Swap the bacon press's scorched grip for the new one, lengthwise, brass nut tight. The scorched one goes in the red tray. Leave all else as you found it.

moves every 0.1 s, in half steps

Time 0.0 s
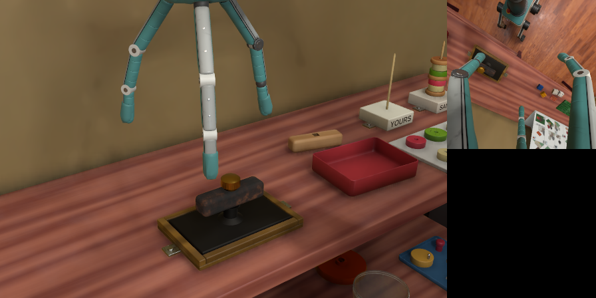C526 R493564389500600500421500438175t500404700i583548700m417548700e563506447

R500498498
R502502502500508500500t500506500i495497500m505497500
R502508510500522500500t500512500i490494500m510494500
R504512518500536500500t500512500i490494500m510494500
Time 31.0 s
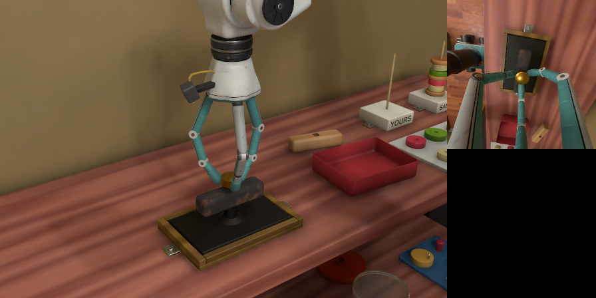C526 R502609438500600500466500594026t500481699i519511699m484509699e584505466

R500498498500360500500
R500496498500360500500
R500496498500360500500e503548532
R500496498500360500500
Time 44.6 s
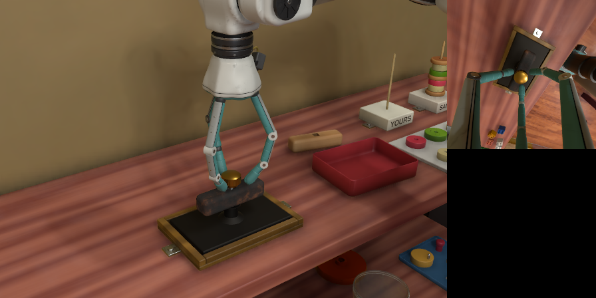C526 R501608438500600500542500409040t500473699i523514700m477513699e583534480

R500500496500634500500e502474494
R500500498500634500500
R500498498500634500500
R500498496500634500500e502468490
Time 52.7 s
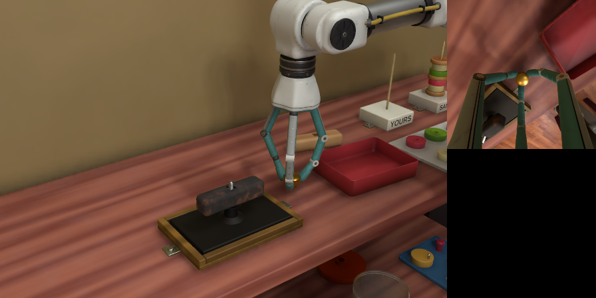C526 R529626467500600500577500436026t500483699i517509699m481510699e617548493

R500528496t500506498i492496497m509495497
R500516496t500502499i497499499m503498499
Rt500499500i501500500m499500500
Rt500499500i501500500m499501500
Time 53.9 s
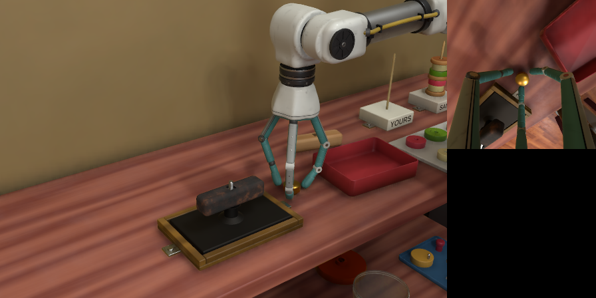C526 R529629467500600500576499436045t500471699i525514699m475514699e617550494

R498450498t500494500i506504500m495503500
R498422496500504500500t500490500i509505500m492505500
R492402490500508500500
R482388476500514500500e484440490
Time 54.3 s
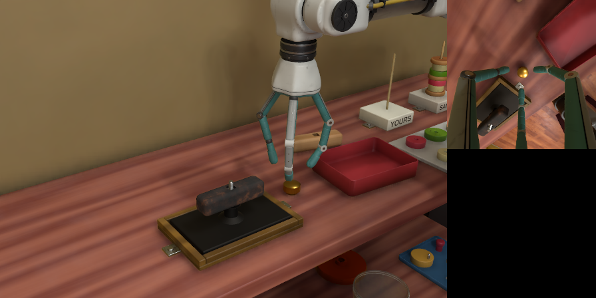C526 R529616467500600500575500433063t500462699i533519699m468519699e617545493

R465396455500516500500e458438483
R445414435500518500500i500500501e432444477
R429442417500518498500e412456472
R418464406500518500500
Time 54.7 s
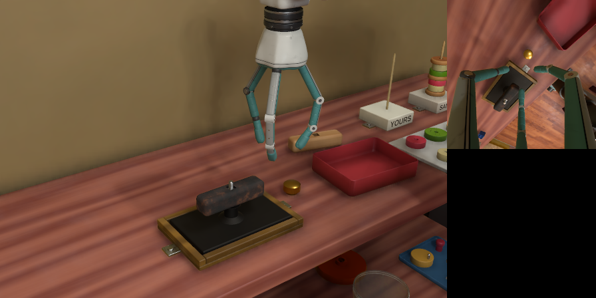C526 R520603456500600500568500426064t500461699i533520700m467519699e607536490

R414482400500518500500
R414492398500518500500
R424512411500516500500
R441540429500514500500e429512471
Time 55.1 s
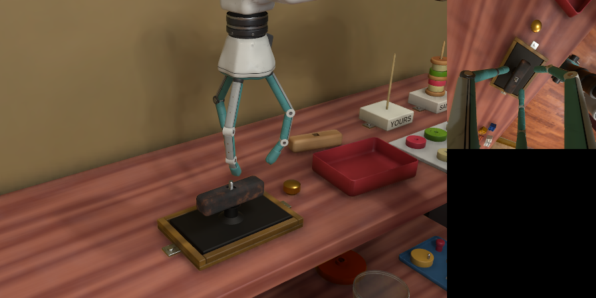C526 R506603441501600500560499420064t500461699i533519700m467519699e589533483

R463560455
R482562478
R494552490500502502500i499499499
R500540494t500504500i493496499m506497500
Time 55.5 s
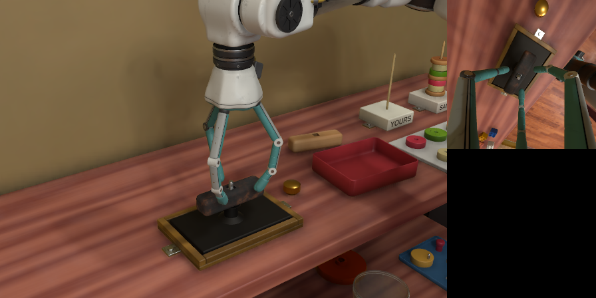C526 R503613437501600500557499418063t500461699i532519699m467519699e583537481

R500528496t500502501i498499500m501499501
Rt500502500i498499500m502499500
Rt500507499i493496499m507496499
Rt500502500i501500500m501500500
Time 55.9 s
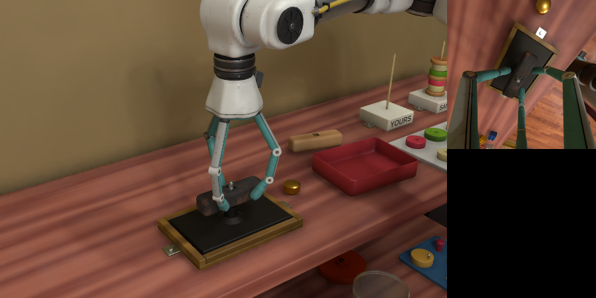C526 R503615437500600500557500418049t500468699i526515699m473515699e583539481

Rm499501500
Rt500497501
Rm498501500
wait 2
Rt500506500i495498500m504497500
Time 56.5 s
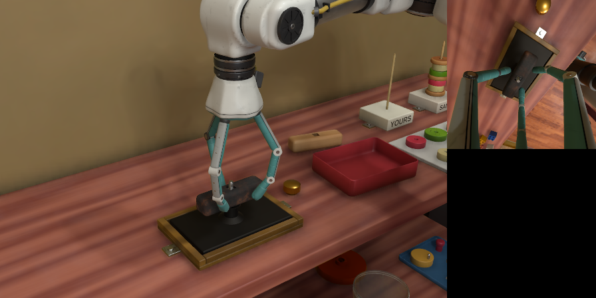C526 R503615437500600500557500418056t500466700i530517699m470518699e583539481

Rt500512500i490495500m509494500
Rt500512500i490494500m510494500
Rt500501499i500499500m501500500
Rt500505498i496496498m504496498
Rt500511496i489492496m510492496
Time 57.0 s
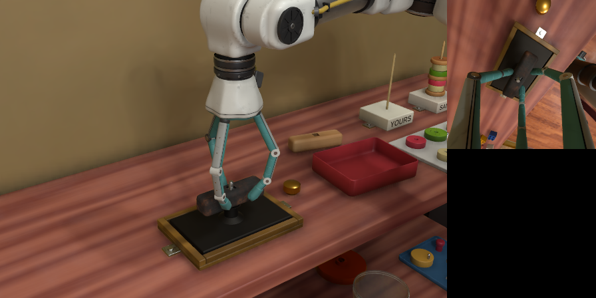C526 R503615437500600500557500418042t500473699i524514699m477515699e583539481

Rt500515496i484490495m515489495
Rt500515496i487490496m513490496
R500490496t500517496i491489497m510490497
R500478498t500515496i494489497m507489497
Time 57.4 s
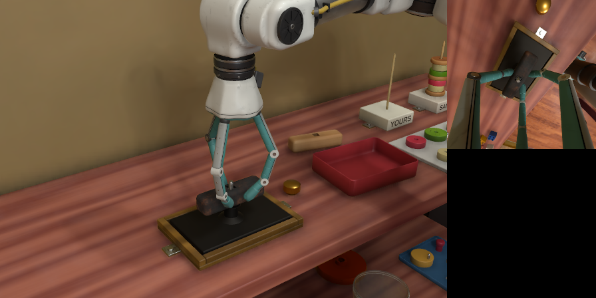C526 R503615437500600500557500418034t500474699i517513698m482513698e583539481

R500462498m507488497
R500448498
R506434502i495488497m506487497e514464498
R518420508
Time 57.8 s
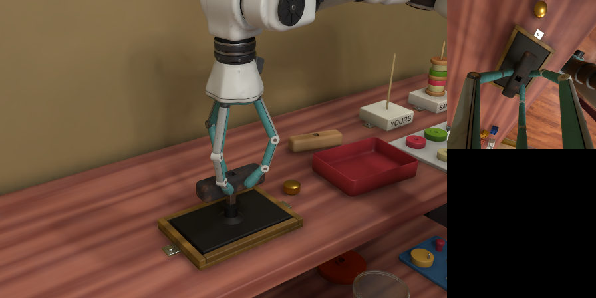C526 R503608437500600500557500418034t500473699i517513698m482513698e584535481

R544424525500502500500
R573450545
R595478562500504500500t500516496i496488497m505488497e603494540
R607494570500506500500
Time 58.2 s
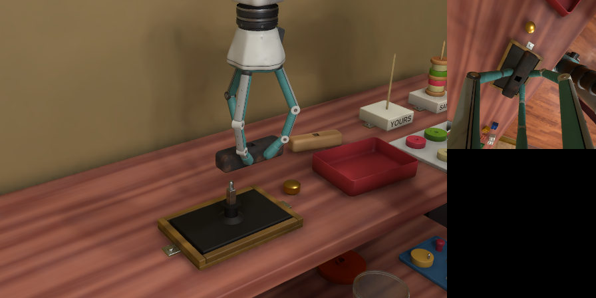C526 R513599444500600500556500417034t500473699i517512698m482512698e595531485

R611500572
R611504570500506498500i489492496m512492496
R611504572e626518524
R611504570502506498500e626516516
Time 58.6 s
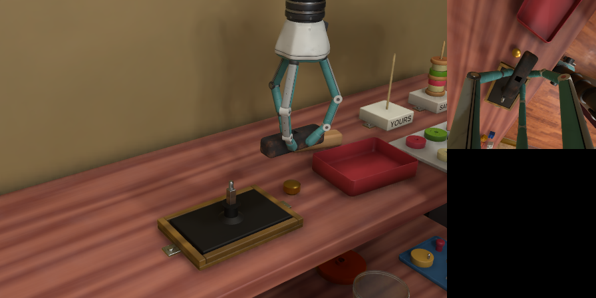C526 R531600457500600499554500416032t500474699i516513698m484513698e616533491

R611504570i491489496m508490496e630520510
R611504570502506498500e630522502
R611506570i492489497m507489497
R609508572500506498500
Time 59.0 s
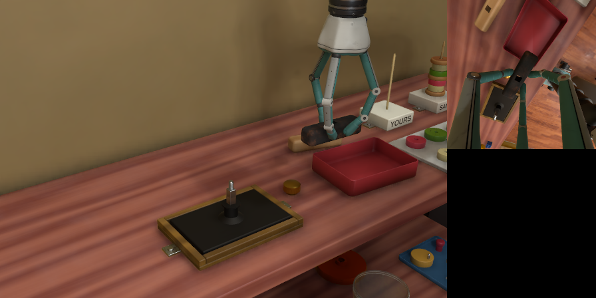C526 R550601469500600500551500414032t500474699i515513697m485513697e638537492

R605516568
R599532564500504500500
R581550551500504500500i493488496m506488496
R557564535500504498500e568540485
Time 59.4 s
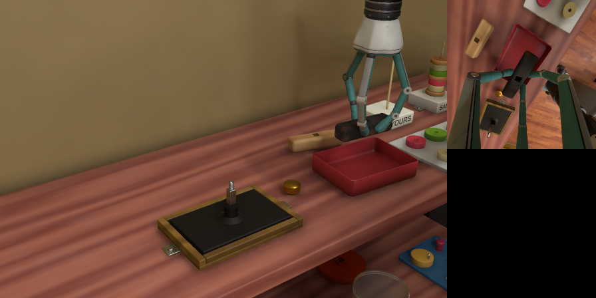C526 R566606481500600500549500413032t500473699i515513698m484513698e657543489

R532564519502504498500e540530491
R514552506e524520494
R504532500
Ri495488497m506489497
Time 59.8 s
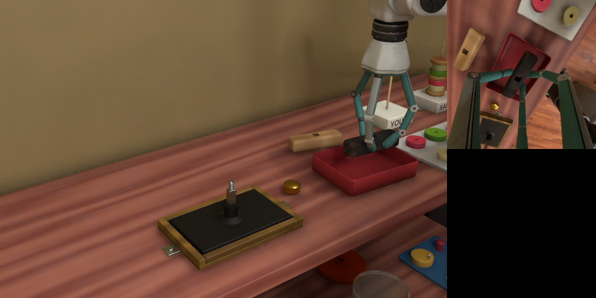C526 R570615483500600500547500412032t500473699i515513697m484512697e661547488

hold
hold
hold
hold
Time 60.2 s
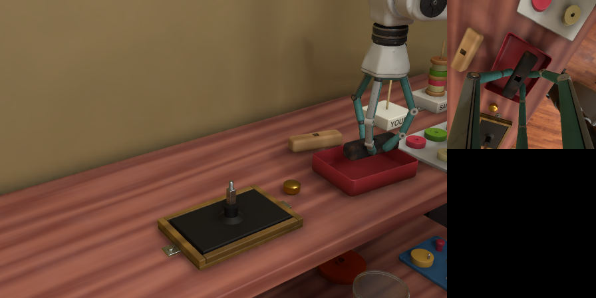C526 R570616483500600500547500412032t500473699i515512697m484512697e661547488

Rm505489498
hold
hold
R498496498
hold
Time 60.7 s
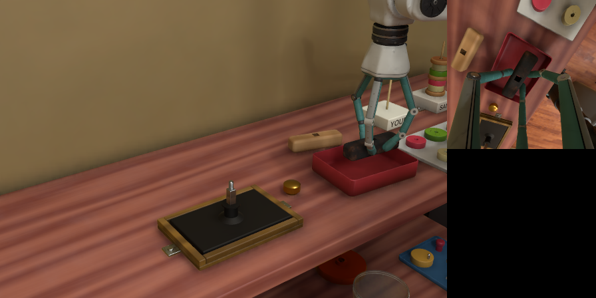C526 R570616483500600500547500412032t500473699i515512697m484512698e661547488

Ri496488497m504488497
hold
hold
R494504492
R488514488
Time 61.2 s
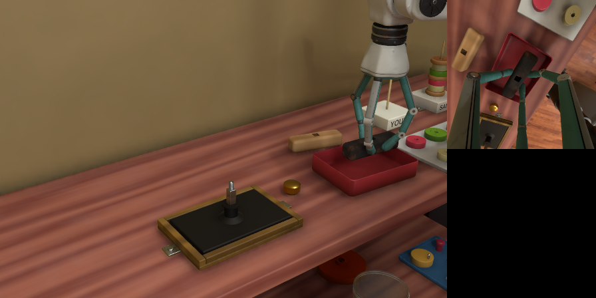C526 R570616483500600500547500412032t500473699i515512697m484512698e661547488

R486530486
R490542490i497487497
R496542492
R498534496
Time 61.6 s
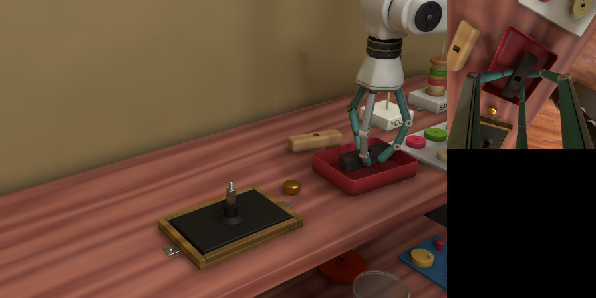C526 R568622482501600500547500412032t500472699i516511697m484511698e659550489

R498524496500500502500i491492497m509492497
R498518498t500513497i493494497m507494497
Rt500504499i498498499m502498499
Rt500499500i501499500m499499500
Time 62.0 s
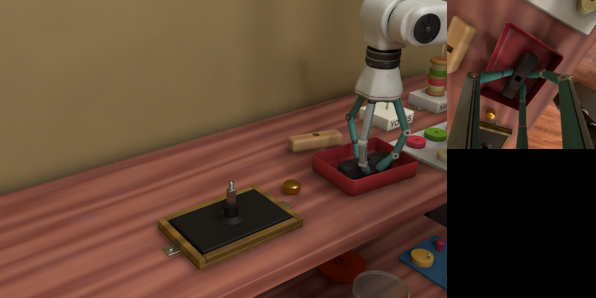C526 R568626482500600500547500412032t500472699i515513697m485513698e659552489

Rt500498500i502499500m498500500
Rt500498500i502500500m498500500
Rt500498500i503500500m497500500
Rt500495500i508503501m492503501
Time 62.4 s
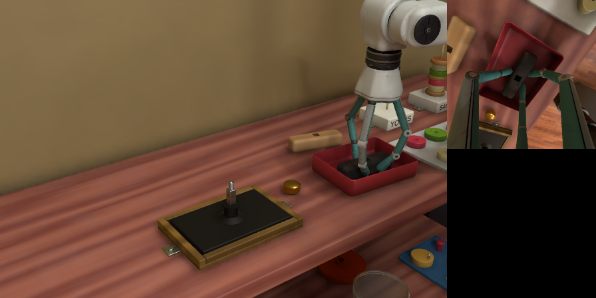C526 R568626482500600500547500412037t500469699i518513698m482513698e660552489

Rt500493500i511504501m489504501
Rt500496500i510504501m490504501
Rt500499500i506502501m494502501
R500490496t500498500i506503501m494503501
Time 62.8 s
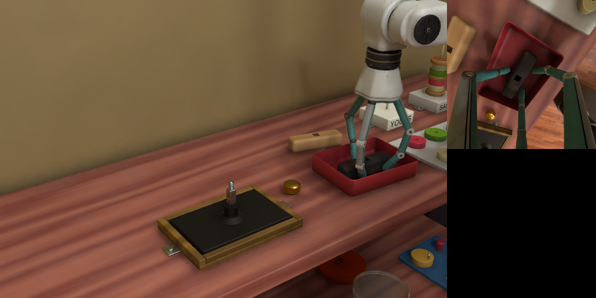C526 R568626482500600500547500412057t500463699i529517699m471517699e660552489

R500478496
R498456502
R494430508500502500500m499500500
R479422528500504500500
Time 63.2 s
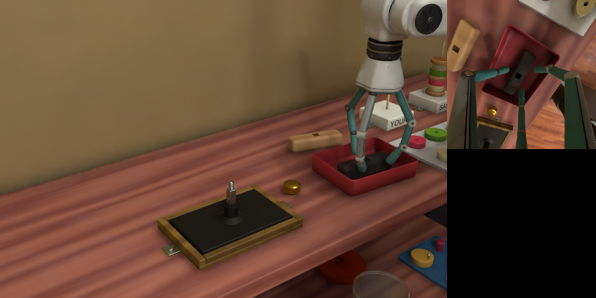C526 R568621483500600500547500412064t500462699i533519699m467519700e659550489

R461434555500508498500e464470509
R443458579500510498500e446480515
R434480595500512498500e436488517
R432494599500512500500e436494515
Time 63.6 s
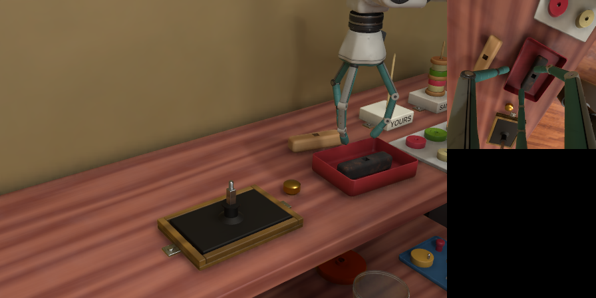C526 R560613494501600500542499409064t500461699i533519699m467519700e651546491

R434504597502512500500
R442516585502512502500
R455532567502510500500
R469538545502508500500
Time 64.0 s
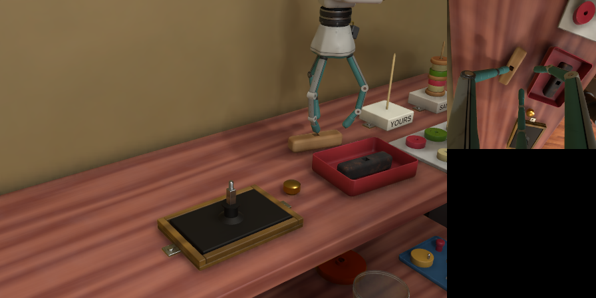C526 R550615509500600499536499407064t500461699i533519699m467519700e640546493

R484534524
R492524508502504502500
hold
hold
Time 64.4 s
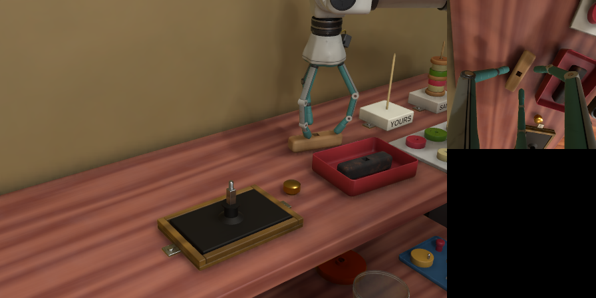C526 R548620512500600500534500406064t500461699i533519699m467519700e638549494

hold
hold
hold
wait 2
R498512496
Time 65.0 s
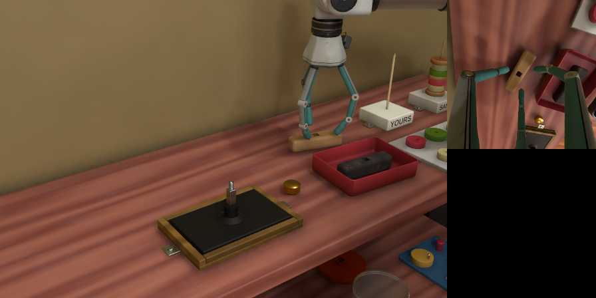C526 R548620512500600500534500406064t500461699i533519699m467519700e638549494

R498528496t500503500i498498500m503499500
R498538494i496498499m504498499
R500536496t500508499i490494498m510494498
R500524496t500501500i499500500m501499500
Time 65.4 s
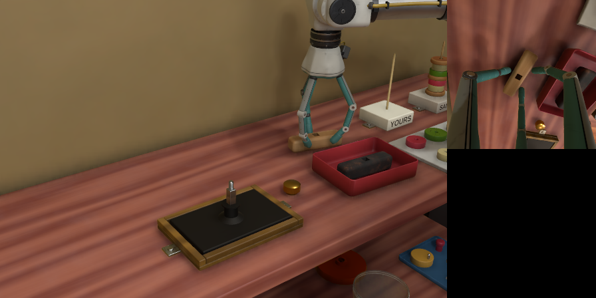C526 R548626512500600500534500406050t500467699i527515698m474515698e638551494

Ri502501501
hold
Rt500503500i498499500m502499500
Rt500509500i492495500m508495500
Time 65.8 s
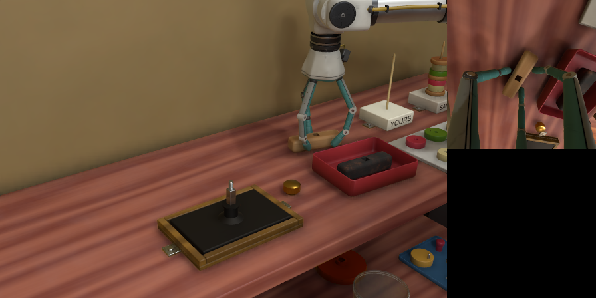C526 R548627512500600500534500406053t500467699i529517699m472516699e638552494

Rt500512500i490494500m510494500
Rt500501500i499500500m501500500
Rt500504498i496497498m504497498
Rt500509497i490493496m510493496
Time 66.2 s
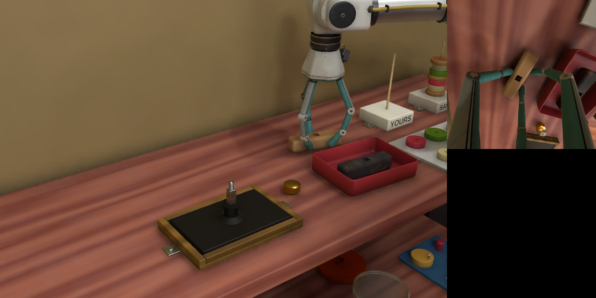C526 R548627512500600500534500406041t500472699i523514699m478514699e638552494

Rt500513496i484490495m516490495
Ri487492496m514491496
Rt500516496i490491497m510491497
Ri495490498m506489497
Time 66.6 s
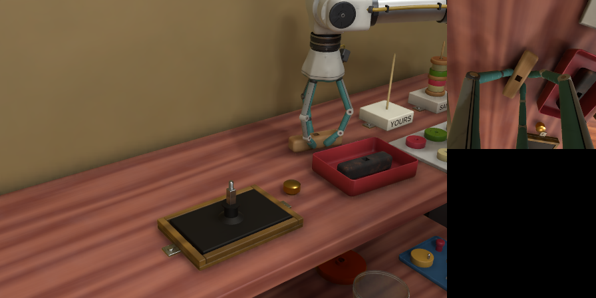C526 R548628512500600500534500406032t500473698i515513697m485513697e638552494

Rt500515497
Rt500514497i495489497m505488497
hold
R500488496i496489498m505488498
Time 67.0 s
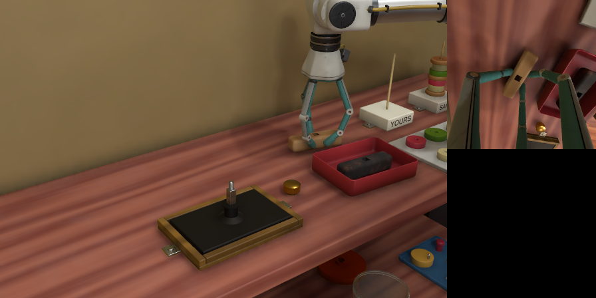C526 R548627512500600500534500406032t500472699i515512697m484512697e638552494

R500472496
R494448486500498500500e498472498
R483424470i497489498m504488497e488462498
R467412443502496500500
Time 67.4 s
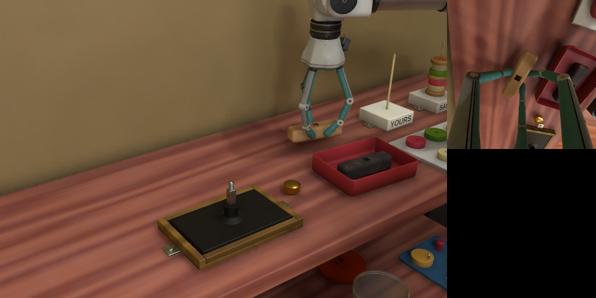C526 R546619510500600500534500406032t500472699i516511698m484511698e637549494

R453410421502492500500
R444418405502490498500i498489498m503487497
R438426395500488500500
R434440389500488500500t500516496i499489498m502487498e438464495
